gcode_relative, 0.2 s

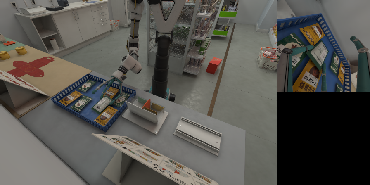R 582 -288 48, 80 -33 -50, -8 -89 45, 126, tips 0 -49 200, 95 55 195, -42 25 200. Base. Camera 1068 83 617, -71 -21 -68, -26 97 -3

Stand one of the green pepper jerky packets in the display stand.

G91 G1 X1.2 Y-3.2 Z6.1 A1.8 B4.3 C0.1 S110.6
